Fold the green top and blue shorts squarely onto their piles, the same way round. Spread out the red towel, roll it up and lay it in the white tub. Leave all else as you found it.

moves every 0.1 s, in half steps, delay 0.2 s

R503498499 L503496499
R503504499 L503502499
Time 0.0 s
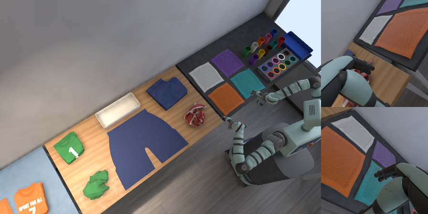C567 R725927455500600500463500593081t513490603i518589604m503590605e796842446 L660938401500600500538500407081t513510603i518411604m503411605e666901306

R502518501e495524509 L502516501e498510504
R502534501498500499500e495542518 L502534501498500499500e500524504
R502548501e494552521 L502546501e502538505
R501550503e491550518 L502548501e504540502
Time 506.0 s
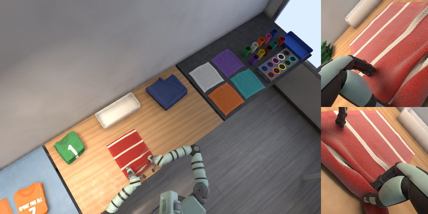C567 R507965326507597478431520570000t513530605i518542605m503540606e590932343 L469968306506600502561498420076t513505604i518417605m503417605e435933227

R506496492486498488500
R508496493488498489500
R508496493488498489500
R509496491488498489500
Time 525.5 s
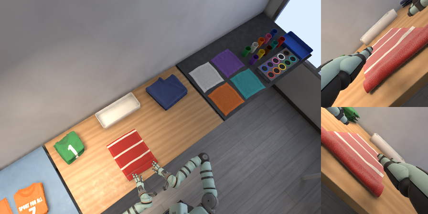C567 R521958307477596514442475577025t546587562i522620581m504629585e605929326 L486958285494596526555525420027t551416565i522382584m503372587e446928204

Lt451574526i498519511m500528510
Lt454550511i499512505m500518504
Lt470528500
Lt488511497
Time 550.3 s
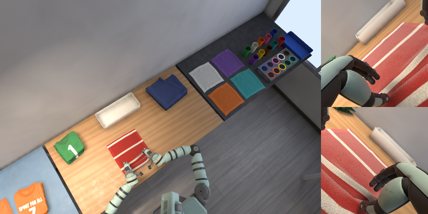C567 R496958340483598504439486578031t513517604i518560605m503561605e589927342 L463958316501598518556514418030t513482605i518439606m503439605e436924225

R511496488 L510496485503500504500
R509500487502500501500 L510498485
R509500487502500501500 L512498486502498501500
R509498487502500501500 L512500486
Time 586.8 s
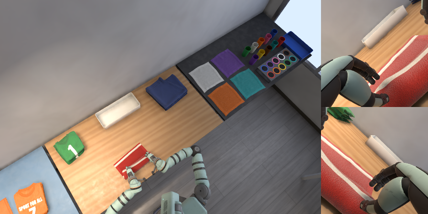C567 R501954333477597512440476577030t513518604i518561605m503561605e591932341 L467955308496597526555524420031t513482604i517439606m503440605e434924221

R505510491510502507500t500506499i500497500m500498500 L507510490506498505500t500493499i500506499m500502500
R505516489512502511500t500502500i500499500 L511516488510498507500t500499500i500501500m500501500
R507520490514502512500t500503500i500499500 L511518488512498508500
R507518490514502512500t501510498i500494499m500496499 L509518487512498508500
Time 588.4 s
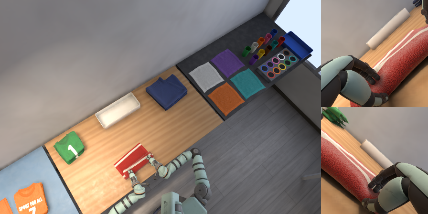C567 R502967330466589529447456573022t513522604i518557606m503558606e594944339 L470967304486591538554539425028t513481604i517440606m503440605e434936218

hold
Ri500500499 Li500501500
R502504501502500501500t499502500i500495499m500496500 L500500500502500501500t500497500i500502500m500504500
R501506503508500506500t499504501 L499502502505498503500t500495500i500504500m500505500
R499508506512502511500i500496500 L498504504510498507500m500505500
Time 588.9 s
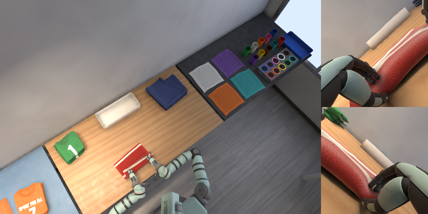C567 R502967330466589529447456573023t513522604i518557605m503558605e594945339 L470967305486591538554539425028t513481604i518440605m503440605e435936218

R496506507509502509500t499504500i500495500m500495500 L498504504515498510500t500495500i500504500m500505500
R496504507t499506499i500495500m500495500 L498502504515498510500t499495500i500504500m500506500
R496502507t499506500i500494500m500495500 L498500504510500507500i500504500
R496502507t498502500i500493500m500499500 L497500505t499494499i500505500m500507499e500496500
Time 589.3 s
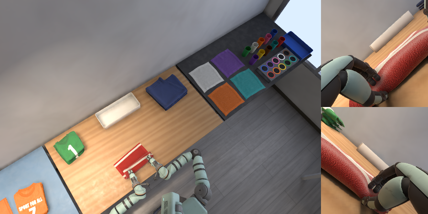C567 R501967331460585535451448570018t514525605i518555606m503556605e594947338 L469968305481587545552548429023t514478605i518443605m503443606e435940218

Rt498501499i500492499 L496498504500500500500t499493499i500505500m500507499
Ri500491499 L496498504t499498499i500506500m500507499
Rt499510498i499493498m500497499 Li500506499m500507499
Rt500518495i499488495m500494498 Li500507499m500507499
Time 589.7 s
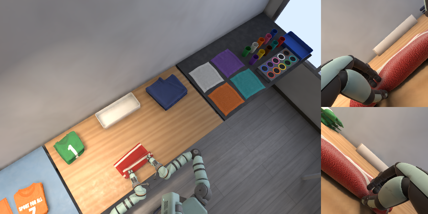C567 R501967332460585535451448570016t514525605i518551607m503555606e594947338 L469967306478585549551552432015t514475605i518447606m503449606e435940218

Rt501525491i498484492m500492497 Li500507499m500507499
Rt500524490i499483492m500492497 Lt498499500i500506500m500502499
Ri499485493 Li500506500
Li500507499
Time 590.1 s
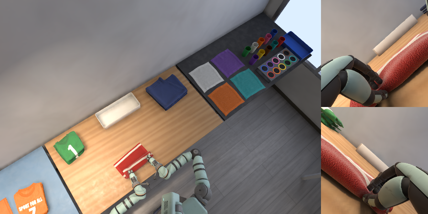C567 R501967332460585535451448570009t515530604i517548606m503554605e594947338 L469967307478585549551552432013t514477605i518452606m503452607e435940218

Rt500519492 Li500508498m500501499
Lt499491498i499506498m500503499
L500500500t500483496i498510496m500506498
Lt501475491i498515493m500509496
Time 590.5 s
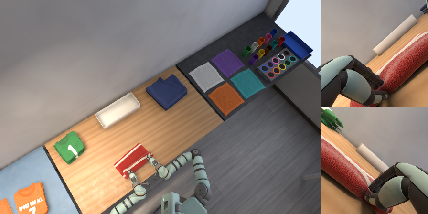C567 R501967332460585535451448569006t514532604i516548605m503553605e594947338 L469967307478585549551552432012t514478605i519456606m503452606e435940218

Lt501476491i498515493m501509496
R504498502497500496500 L499498497496500498500m501507497
R504494500493500492500 L500492496491500495500
R505492498489500490500 L503488495488500494500
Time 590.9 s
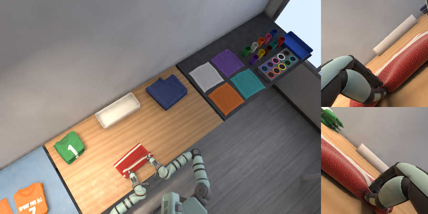C567 R501967332460585535451448569006t514533604i516548605m503553605e594947338 L469967307478585549551552432003t514472604i517458605m503456604e435940218

R506490496489500490500 L505486494488500492500t501478491m500506497
R509486491491500491500 L506486492490500493500i497517492m500506497
R512486486492498494500e498482504 L508488488491502495500
R513486484494498495500 L511488488493502496500
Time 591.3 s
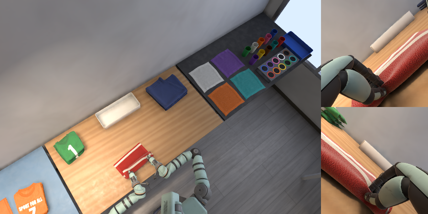C567 R502966331466589529447456573004t514533604i515548605m503552604e594944339 L469965306483590541554543428002t514472604i518458606m504457604e435936219

R513486484494500495500 L512486486493500496500t501477491m500506498
R511486483494500495500 L509488487493500496500
R511488483492500494500 L509488487494500495500
R513488484492500494500 L509488487494502495500t501476491m500506497
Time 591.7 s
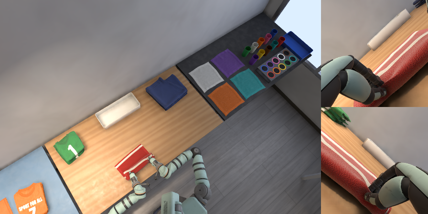C567 R504964329469592525445461574004t514533604i515548605m503551604e594941340 L471964303486592537554538425002t514472604i519458605m504458604e434934219

R513486484494498495500 L511488488491502495500i497517492
R511486483494498495500 L511488488491500495500
R511488483494500495500 L511488488494500495500
R513488484494500495500 L509490487494502495500
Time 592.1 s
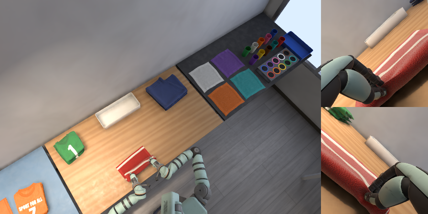C567 R506961325473594519443468575004t514533604i515548605m503550604e593939340 L473962300490594532555532423001t514472605i519458605m503459604e434931219

R513486484492500494500 L509490487491502495500
R504486493489498490500 L504488496488500494500
R495486506484498487500i501485494 L496486507483500489500
R491486513479498485500 L492486512479502485500
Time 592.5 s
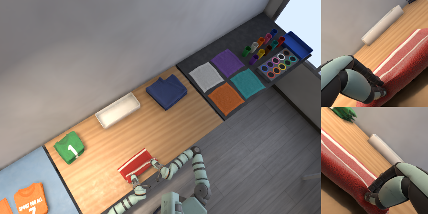C567 R509959322477596514441474577003t514533604i515548605m503550604e592936341 L475960298494596526555525421001t514472605i518458605m503459604e434929219

R490484515480498483500i502485494 L489486512479504485500
R489484512481498484500t502519492m501497499 L489486512480504486500
R489486512481498484500 L492486512479502487500
R488488514480498483500m500497499 L491490513476502486500
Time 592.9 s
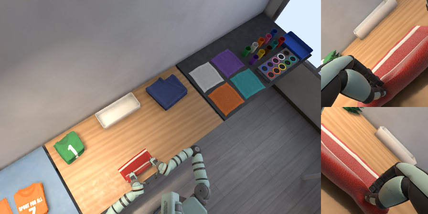C567 R507957324488599500438492578003t514533604i515547605m503549603e591931341 L473958300504599512556508417001t514472605i518458605m503460604e434924220

R487492518477496484500i497485494m500497499 L489492517477502484500
R486496520475496483500 L488496519477502484500
R487496521476498481500t501518492 L487496516475504483500
R488496519478498482500i499484493m500497499 L487496516475504483500
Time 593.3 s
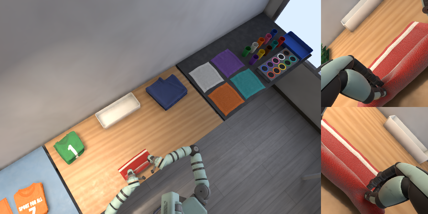C567 R505955327501599484437513576001t514534603i519547605m504548603e587928341 L471956303515599494554487417001t514473605i518459605m503460604e435921224

R487496518478498482500 L487496516477502484500
R487500516480496483500 L490500515478502486500
R489504517481496484500 L490504515479502487500t501475490
R489506517481498484500 L488506514480502486500
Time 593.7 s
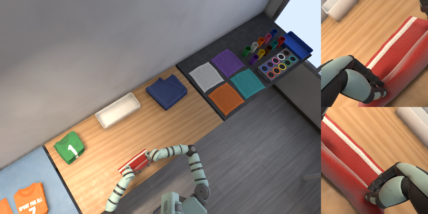C567 R502955331516593466439536571000t513534604i516547605m503547603e581925340 L469956306528593475549464420001t514473605i518459605m503460604e438919230

R487508516480498486500 L488506514480504486500
R489508517480498486500 L489508512479504487500
R490508515481498484500 L491508513479502487500
R492510512485498486500 L492508512483502489500
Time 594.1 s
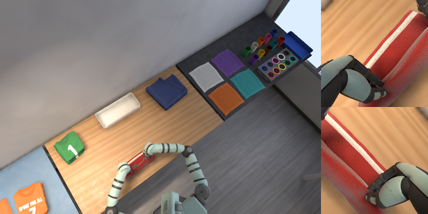C567 R499956334528584453443554562000t513534604i516547605m503547603e574924338 L466957309537584460542446427000t514473605i518459605m503460604e443919237

R495514506488498492500 L495508506488502492500
R497514505492500494500 L496510503490500493500
R499514506492500494500 L496510503492500494500
R497514505492498494500 L498510504492502494500
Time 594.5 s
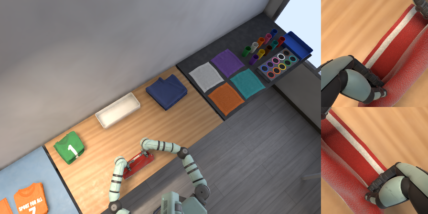C567 R497959337537574443448567553000t513534604i516547605m503546603e566924335 L465960312543574448535433434000t514473605i518459605m503461604e448919244

R497514505492498494500 L498510504491502495500
R497514505494500495500 L496510504493500496500
R497514505496500498500 L496512504496500496500
R498508504498500499500 L497508501
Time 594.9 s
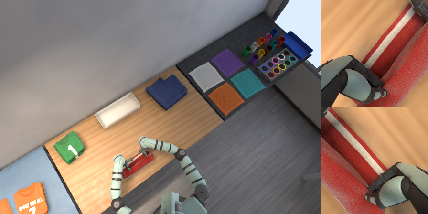C567 R496963339541567439452573548000t513534604i516546605m503546603e561925333 L464962313547568443531427439000t514473605i518459605m503461603e452921249

hold
R504498497
hold
hold
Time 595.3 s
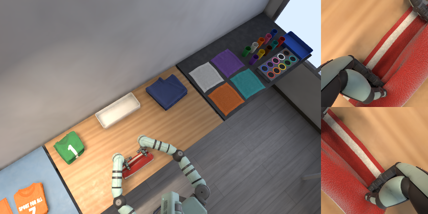C567 R495965340542565437453575546000t513534604i516546605m503546603e558926331 L463964314548565442530425441000t514473605i518459605m503461603e454922251

L502498496
hold
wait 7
R501490498512500511500 L504492497512500511500
R499484502526500520500t502513494i501490495m500501500 L504488496524500519500t501480493i499510495m500500499
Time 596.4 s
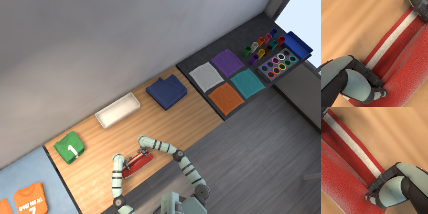C567 R495965340542566437453575547000t513534604i516546605m503546603e558926331 L463965314548566442530425441000t514473605i518459605m503461603e454922251

R499486502529502523500t501499499i501502499m500508502 L504486496529500519500t499494497i500495500m500489501
R499488502527504522500t500487501i501512500m500513503e535520515 L500488500530498520500t498507499i500483500m500482501
R498490504527504522500t500483501i500513500m500513502 L496492503530496520500t498511500i497485500
R498492504527504522500t500484501i500512500m500508501 L496494503529496517500t499513501i498483500m501487501
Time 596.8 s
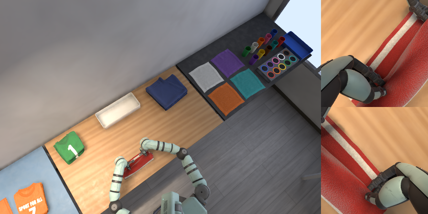C567 R494963341531581450444558559004t513533603i518549605m503551604e566926335 L463963314539580455539441429004t514471604i520456605m503454604e448922244

R499492502527504522500t500492500i500505500m500503500 L499492502529496517500t500506501i499492500m500494501
R499492502525504522500t500498500 L499492502529496519500t500502500
R499492502525504522500 L500490500529496519500
R500492500527504522500 L500492500529496517500t500499500
